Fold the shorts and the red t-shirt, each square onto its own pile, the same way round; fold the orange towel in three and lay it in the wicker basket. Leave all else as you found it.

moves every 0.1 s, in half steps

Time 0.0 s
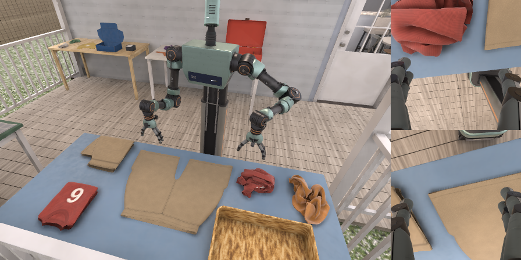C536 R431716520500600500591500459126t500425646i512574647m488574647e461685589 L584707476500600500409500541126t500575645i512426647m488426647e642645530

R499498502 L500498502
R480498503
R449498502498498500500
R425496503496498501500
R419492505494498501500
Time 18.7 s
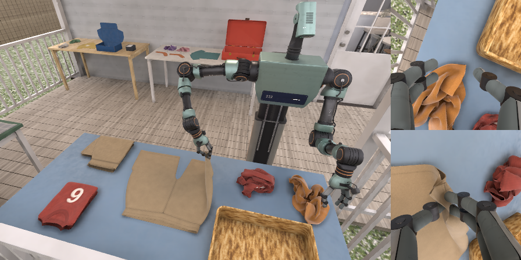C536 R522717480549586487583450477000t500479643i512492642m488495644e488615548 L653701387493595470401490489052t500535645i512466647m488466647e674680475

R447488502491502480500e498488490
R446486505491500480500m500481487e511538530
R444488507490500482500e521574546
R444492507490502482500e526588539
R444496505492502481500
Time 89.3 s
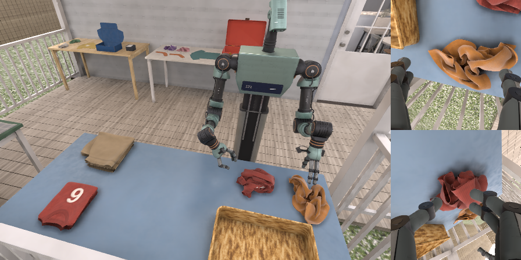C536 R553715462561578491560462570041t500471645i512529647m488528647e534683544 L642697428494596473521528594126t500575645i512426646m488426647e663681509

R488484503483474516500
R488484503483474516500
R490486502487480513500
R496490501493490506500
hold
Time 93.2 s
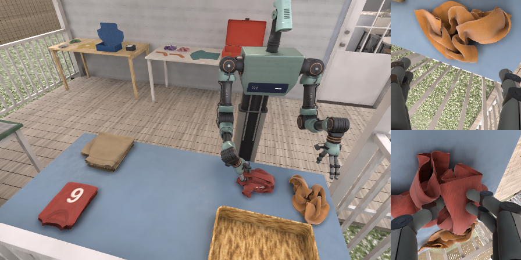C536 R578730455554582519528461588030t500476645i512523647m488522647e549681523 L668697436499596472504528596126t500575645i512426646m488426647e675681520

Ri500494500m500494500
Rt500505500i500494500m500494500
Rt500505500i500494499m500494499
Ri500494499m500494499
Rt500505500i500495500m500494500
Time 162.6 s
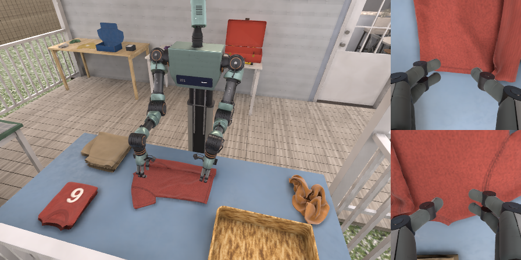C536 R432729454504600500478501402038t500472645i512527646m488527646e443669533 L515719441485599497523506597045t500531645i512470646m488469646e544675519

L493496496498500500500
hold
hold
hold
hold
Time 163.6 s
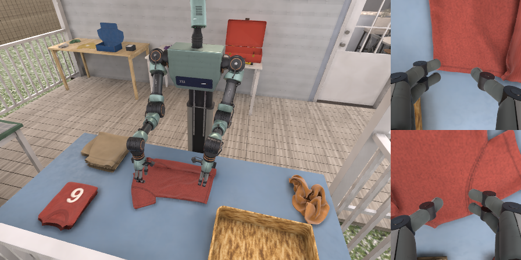C536 R431728444504600499478499402038t500472645i512527646m488527646e442668522 L514718432485599496522507597045t500531645i512470646m488469646e542674508

B552509501
B552508501
B546507501
L500494510 B536506501
B523504501
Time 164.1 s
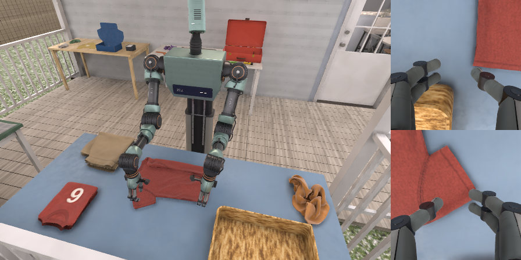C536 R430729417504600500478500402038t500472645i512527646m488527646e441668497 L513720405485599497522507597045t500531645i512470646m488469646e541674484

hold
hold
R500494508
hold
hold
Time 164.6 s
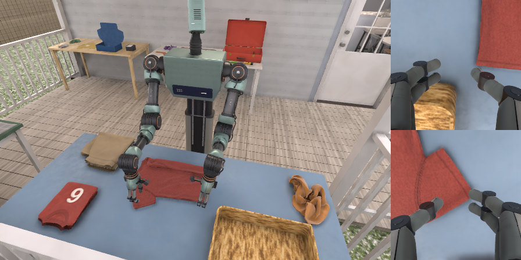C536 R430729416503600499478500402038t500472645i512527646m488527646e441668495 L513719405485599496522507597045t500531645i512470646m488469646e541674482

hold
hold
hold
hold
hold
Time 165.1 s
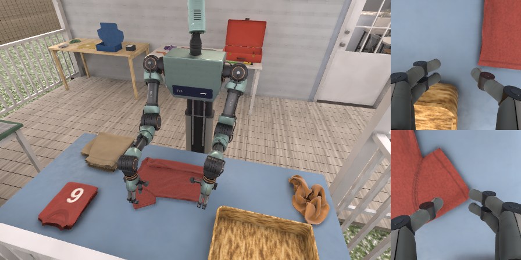C536 R430729415503600499478500402038t500472645i512527646m488527646e440668495 L513719403485599497522507597045t500531645i512470646m488469646e541674482

R500502502
R499520504
R497540507499500502500
R496550511
R496548511497500503500
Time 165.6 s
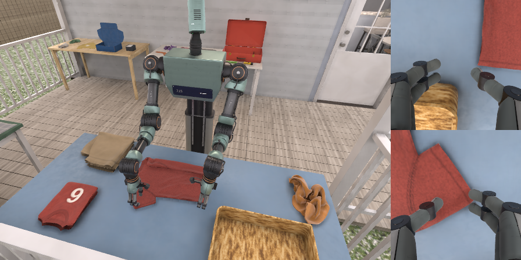C536 R430736416503600499478499402038t500472645i512527646m488527646e440669495 L513719403485599497522507597045t500531645i512470646m488469646e541674482

R498536509
R501526506
R500514502
R500508500
R500506502t500502500i500499500m500499500
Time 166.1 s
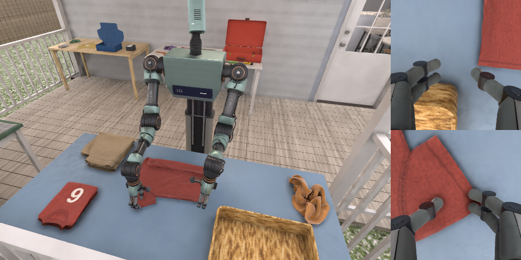C536 R429743417502600498478498402038t500472645i512527646m488526646e440669496 L513719403485599497522507597045t500531645i512470646m488469646e541674482

Rt500506499i500496499m500496499
Rt500509498i500494499m500494499
Ri500494499m500494499
hold
Rt500501500i500499500
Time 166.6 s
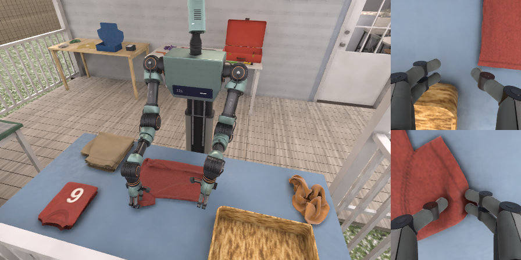C536 R429743416502600497478498402024t500480643i512521645m488521645e440669495 L513719403485599497522507597045t500531645i512470646m488469646e541674482

Rt500500501i500500501m500500501
Rm500499501
Rt500509497i500492498m500492498
Rt500521491i500482494m500482494
Rt500529485i500476490m500476490
R501500504t500524488i500480492m500480492
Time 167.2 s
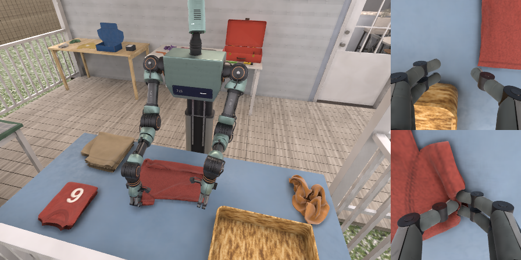C536 R429744417502600498478498402000t500495638i512508642m488507641e440669496 L513719403485599497522507597045t500531645i512470646m488469646e541674482

Rt500516492i500485494m500485494
Rt500516492
Rt500517491i500483493m500484493
Rt500518490
Ri500482491m500483492
Rt500519489i500481491m500482492
Rm500482491
hold
Rt500520488i500480491m500481491
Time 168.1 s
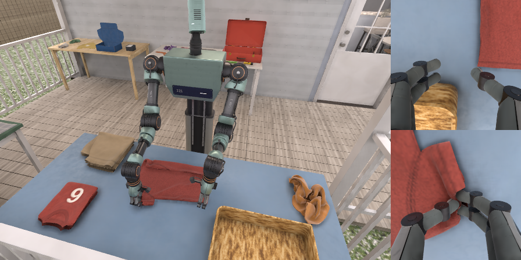C536 R429743417502600498478498402000t500496640i512508644m488507644e440669496 L513719403485599497522507597045t500531645i512470646m488469646e541674482

R502486508i500480490
R503468514496500499500m500481490
R504456518494500499500t500521487i500479490m500480490
R504454524494500499500i500479489
R506460527492500500500
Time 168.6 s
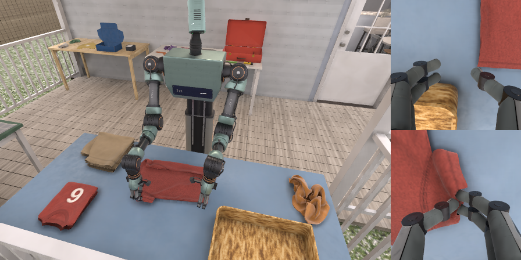C536 R430735421502600493478494403000t500496641i512508645m488506644e442673502 L513719403485599497522507597045t500531645i512470646m488469646e541674482

R508468533489500498500t500522486m500480489
R509468537489500498500
R507468537490500500500
R509468537490500500500
R509470537489500498500
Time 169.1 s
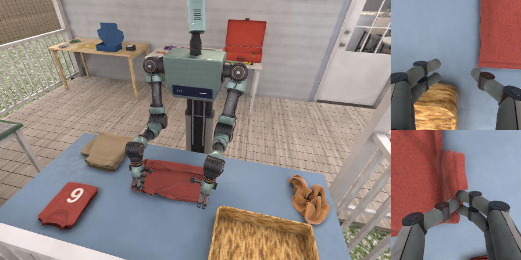C536 R432727430503599483478484404000t500496641i512508645m488506644e446680516 L513719403485599497522507597045t500531645i512470646m488469646e541674482

R508480525
R503492512
hold
hold
hold
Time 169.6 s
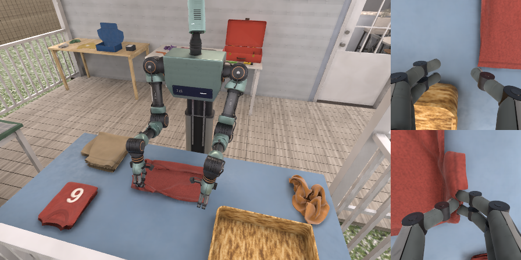C536 R433725432503598482478483404000t500496641i512508645m488506644e447681519 L513719403485599497522507597045t500531645i512470646m488469646e541674482

hold
hold
B497500500
B486500500
B471500500
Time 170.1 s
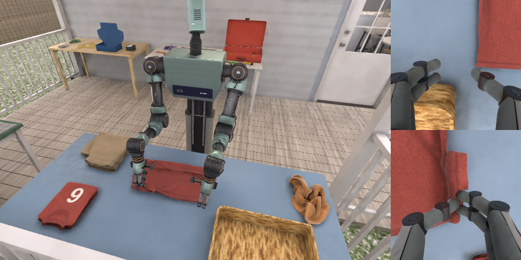C536 R433726434503598482478483404000t500496641i512508645m488506644e448681521 L513720405485599497522506597045t500531645i512470646m488469646e542674484

B457500499
B453500499
B458500500
B472500500
hold
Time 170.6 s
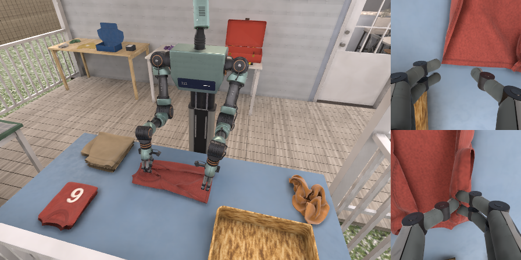C536 R438724456503598481478482404000t500496641i512508645m488506644e452681541 L518718428484599496522508597045t500531645i512470646m488469646e546674504

hold
hold
hold
hold
hold
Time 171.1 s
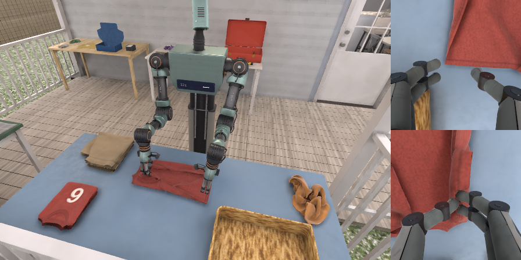C536 R437725453503598482478483404000t500496641i512508645m488506644e452682541 L517719425485599497522507597045t500531645i512470646m488469646e546674503

hold
hold
hold
hold
hold
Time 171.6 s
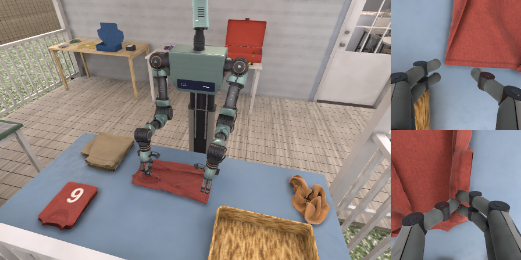C536 R437725453503598482478483404000t500496641i512508645m488506644e452681541 L517719425485599497522507597045t500531645i512470646m488469646e546674503

hold
hold
R506502515487498499500
R509506529475498498500
R509508539469496499500
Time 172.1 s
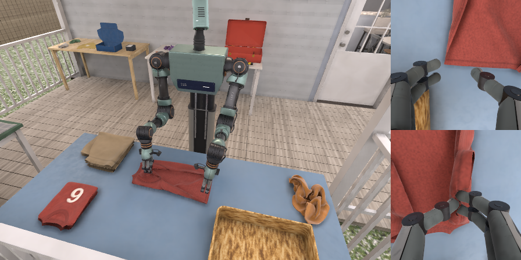C536 R438726457505596471479473406000t500496641i512508645m488506644e453684548 L517719425485599497522507597045t500531645i512470646m488469646e546674503

R511504538469496499500
R511508538470496497500
R511514537470496497500
R508520535469496499500i500478489
R509522537469496499500
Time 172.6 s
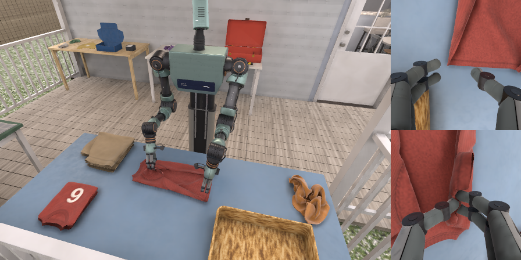C536 R441730466507584446482448416000t500496641i512507645m488506644e456685572 L517719425485599497522507597045t500531645i512470646m488469646e546674503

R509520537469494499500
R508520535471494499500t500522486m500479489
R505512521481496498500
Ri500478488
hold
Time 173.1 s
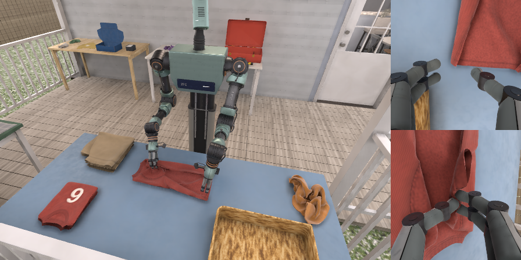C536 R442733471511574434484435425000t500496641i512507645m488506645e454683587 L517719425485599497522507597045t500531645i512470646m488469646e546674503

hold
hold
hold
hold
hold
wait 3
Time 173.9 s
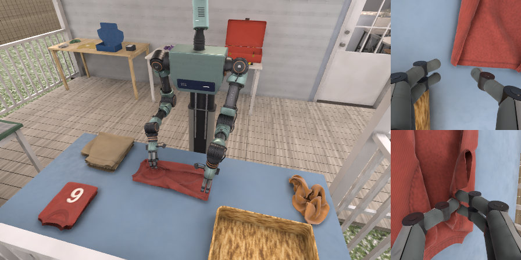C536 R442733471510574434484436425000t500496641i512507645m488506645e454683587 L517719425485599497522507597045t500531645i512470646m488469646e546674503

hold
L500518502
L498540500
L498550500
L500550498
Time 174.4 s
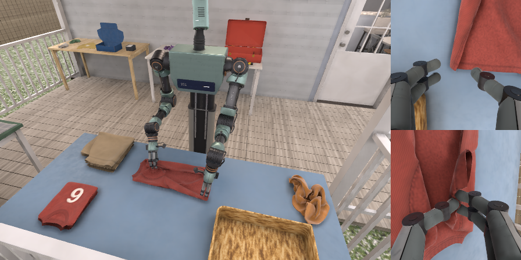C536 R442733471510574434484436425000t500496641i512507645m488506645e454683587 L517727425485599497522506597045t500531645i512470646m488469646e546674503

L500548498
L500550500
L498548500500498500500
L499546502502498500500
L499526502
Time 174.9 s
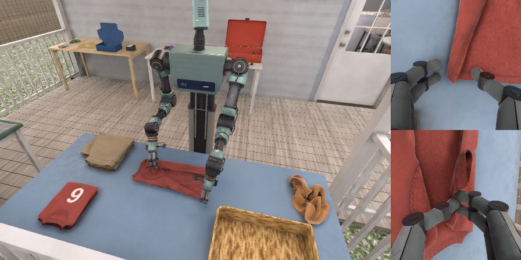C536 R442733471510574434484436425000t500496641i512507645m488506645e454683587 L516741424485599498521505598045t500531645i512470646m488469646e547674502

L500508502
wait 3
Lt500496500i500504500m500503500
Li500505500m500504500
Lt500495500
Lt500495500i500505500m500504500
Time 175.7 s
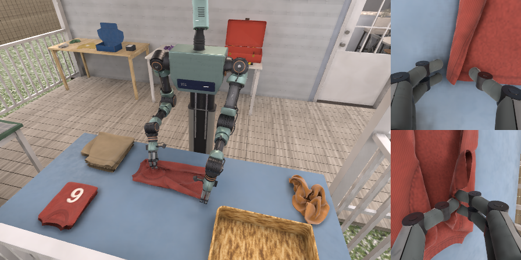C536 R442733471510574434484436425000t500496641i512507645m488506645e454683587 L516741424485599498521506598038t500528645i512474646m488472646e547674502

Lt500496500i500504500m500504500
Lt500496500i500504500m500504500
Lt500496500i500504500m500504500
Lt500496500i500504500m500504500
Lt500496500i500504500m500504500
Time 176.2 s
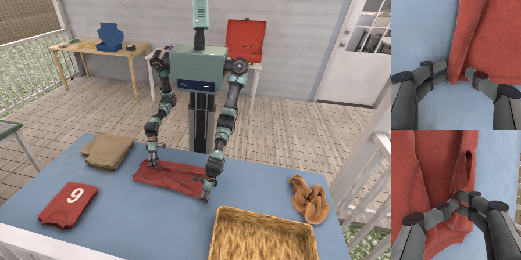C536 R442733471510574434484436425000t500496641i512507645m488506645e454683587 L516741424485599498521506598026t500522645i512479646m488478646e547674502

Lt500496500i500504500m500504500
Lt500496500i500504500m500504500
Lt500496500i500504500m500504500
Lt500496500i500504500m500504500
Lt500496500i500504500m500504500
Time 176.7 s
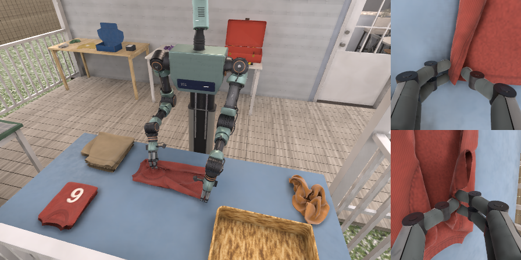C536 R442733471510574434484436425000t500496641i512507645m488506645e454683587 L516741424485599498521506598015t500516645i512485646m488483646e547674502

Lt500496500i500504500m500504500
Lt500496500i500504500m500504500
Lt500496500i500504500m500504500
Lt500496500i500505500m500504500
Lt500496500i500505500m500504500
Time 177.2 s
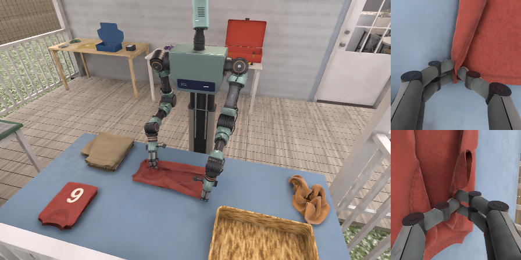C536 R442733471510574434484436425000t500496641i512507645m488506645e454683587 L516741424485599498521506598004t500510645i512490647m488489646e547674502

Lt500496500i500505500m500504500
Lt500496500i500505500m500504500
Lt500495500i500505500m500504500
Lt500495500i500506499m500504500
Lt500494499i500507499m500505500
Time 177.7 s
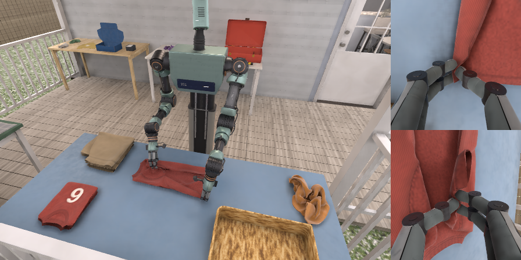C536 R442733471510574434484436425000t500496641i512507645m488506645e454683587 L516741424485599498521506598000t500507647i512493648m488492647e547674502

Lt500498499m500506500
Li500504498m500507499
Lt500489496i500509496m500507497
Lt500476487i500518490m500515491
Lt500466478i500527484m500524485
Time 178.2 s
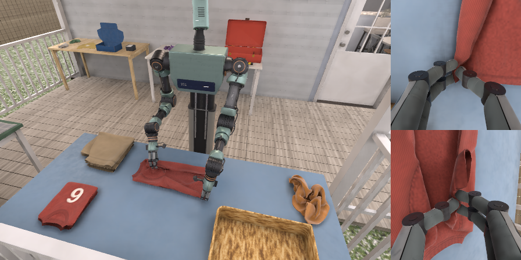C536 R442733471510574434484436425000t500496641i512507645m488506645e454683587 L516741424485599498521506598000t500507647i512495648m488495647e547674502

Lt500464474i500530481m500527483
Lt500465475i500530482m500525484
Lt500466476
Lm500524485
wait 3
R501500504 L502486508493500504500
R501502504 L504476518485502508500
R501502506 L506472527482502510500
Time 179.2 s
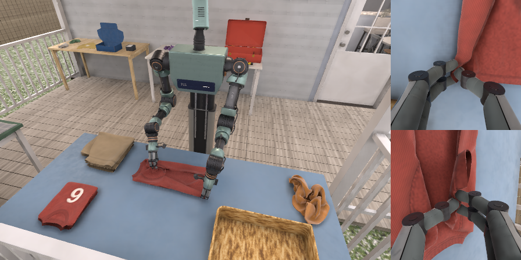C536 R442733471511574434484436425000t500496641i512507645m488506645e454683587 L517739426482598493522511597000t500505646i512495648m488497646e548677507

R501502506 L507476529482500510500
R501502504 L509482529482500510500
R500502502 L509486529482502510500
R500502502 L507492531482502510500
R501502504 L508496533480502511500
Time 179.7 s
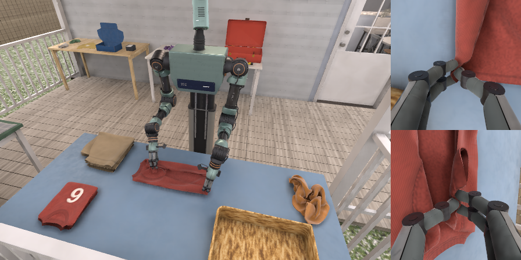C536 R442734471510574434484436425000t500496641i512507645m488506645e454683587 L518734433473594477521529593000t500505646i512495648m488497646e552683523

R501504506 L508502535480502511500
L509506537482502510500
R501502504 L508508535482502510500
R500502502 L510510533482502510500
R501504504 L510514533481504508500
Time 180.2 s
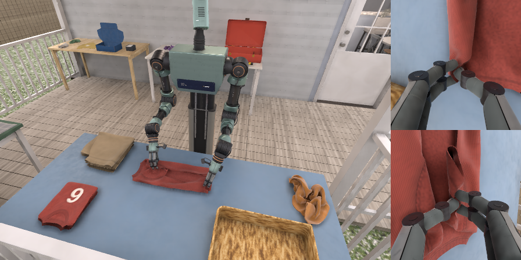C536 R443736472511574434484436425000t500496641i512507645m488506645e454683588 L520736441464586462519546587000t500504646i512495648m488497646e558686541

L507516529483504508500
L505510519
L502502508497500503500
hold
hold
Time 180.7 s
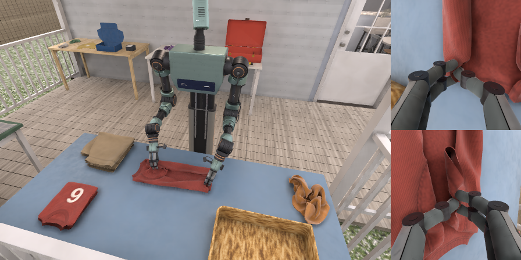C536 R443736472510574434484436425000t500496641i512507645m488506645e454683588 L521738445460581457518553583000t500504646i512495648m488497646e561686548

hold
hold
hold
hold
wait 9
Rt500518489i500482490m500483491 Lt500472481i500524486m500518489
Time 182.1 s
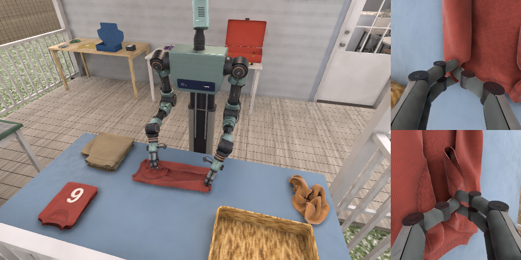C536 R443736472510574434484436425000t500496641i512507645m488506645e454683588 L521738445460581457518553583000t500504646i512495648m488498645e561686548

Rt500502498i500497497m500498497 Lt500492492i500506494m500502496
Rt500484504i500513501m500514502 Lt500514499i500487499m500484501
Rt500478505i500518502m500519502 Lt500520500i500481499m500479501
Rt500475505i500520502m500520502 Lt500523501i500479500m500477502
Rt500487502i500511501m500511501 Lt500514501i500487500m500487501
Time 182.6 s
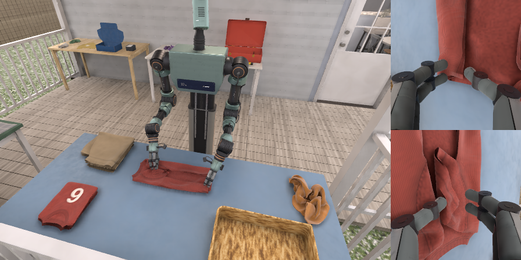C536 R443736472510574434484436425033t500474646i512524647m488524646e454683588 L521738445460581457518553583030t500524645i512478646m488477646e561686548

Rt500496500i500504500m500504500 Lt500504501i500496501m500496501
hold
Ri500499500m500499500 Lt500498500
Rt500501500 Li500501500m500501500
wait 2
R500496502 L502496501
R499476502506502499500 L510490508502500500500
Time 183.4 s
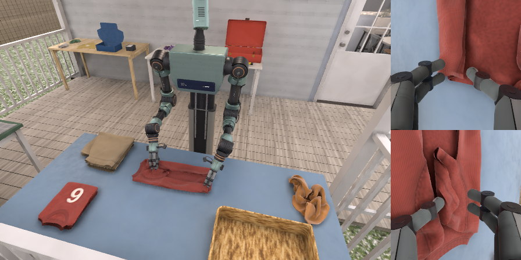C536 R443736472510574434484436425034t500474646i512525647m488525646e454683588 L521738445460581457518553583032t500525645i512476647m488476647e561686548

R495456505511502495500 L518480516
R493452506516498498500 L523476519502500500500
R494462508521496501500 L523474517504500499500
R492476508526492504500 L524474513
R489488507527488508500 L523474511502500500500
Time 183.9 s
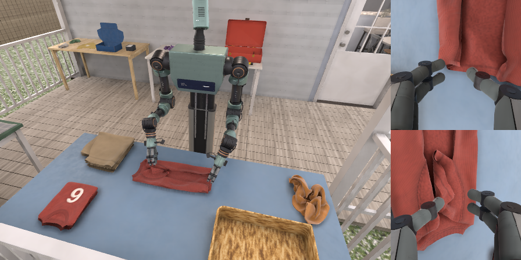C536 R441727474512584447485448416034t500474646i512525647m488525646e452684582 L526732448461582459519551584032t500525645i512476647m488476647e567685550

R486488501526484512500 L525474511
R485486497522482513500 L523472511502500500500
R484486493518480514500 L525472509
R483486490518478514500 L525472509500498498500
R484486485516476515500 L524472507
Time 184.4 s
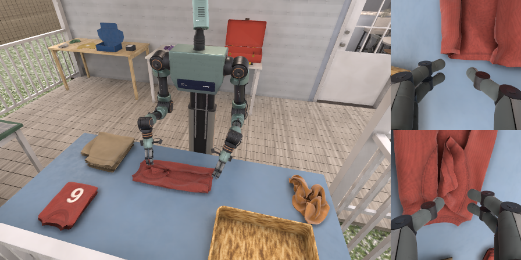C536 R437724473508594466506465406034t500474646i512525647m488525646e449686569 L533725451462583459519550585032t500525645i512476647m488476647e576685551

R486488483515474513500 L524472507500498498500
R490490482513474511500 L524472505500500498500
R489490480513474511500 L523472503500500498500
R491490480512472509500 L525472502498498499500
R493490479511470510500 L525470502497498497500
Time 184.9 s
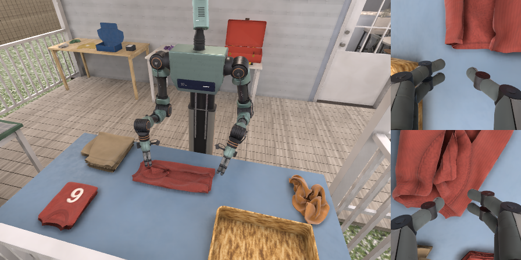C536 R433722468505598479532479408034t500474646i512525647m488525646e448685555 L539718451464583458518550584032t500525645i512476647m488476647e586682550

R495494479510472508500 L523470503495498497500
R497494478510472508500 L523472501495498497500
R497494478510470506500 L522472499493498497500
R499496478510470506500 L524470498493498497500
R499496478510470506500 L524470498493498497500
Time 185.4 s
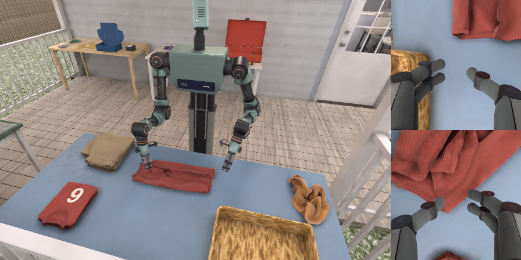C536 R432721462502599490557490418034t500474646i512525647m488525646e448682543 L546711451467582453518554582032t500525645i512476647m488476647e597678549

R501496479507470504500 L522472497493498497500
R503496479507470504500 L522472497493498497500
R503496479507470504500 L522470497493498497500
R505498478509470502500 L521470495496498499500
R504498483509472502500 L519472495496498499500
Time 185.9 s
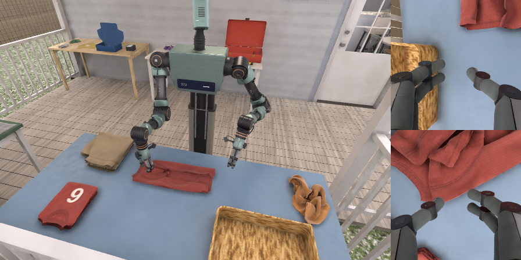C536 R433720456501600498577498436034t500474646i512525647m488525646e449679533 L552704449469580449518558580032t500525645i512476647m488476647e611671546

R504498489504482501500 L514482497
hold
hold
hold
hold
